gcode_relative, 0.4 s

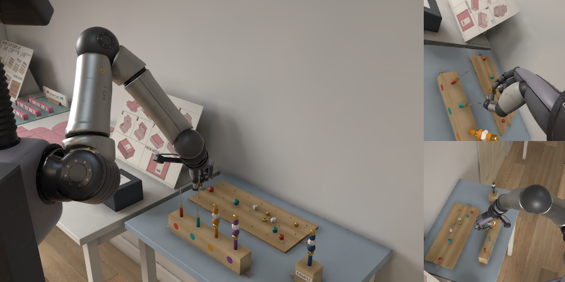R 379 -316 159, 1 0 -100, 99 -16 1, 5, tips 14 26 90, 15 50 92, 6 37 59, -8 34 53. Base. Camera -625 -527 764, 90 16 -41, 17 -99 -1

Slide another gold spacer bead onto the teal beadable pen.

G91 G1 X-10.0 Y-0.1 Z-3.9 A0.0 B0.0 C-1.3 S3.4
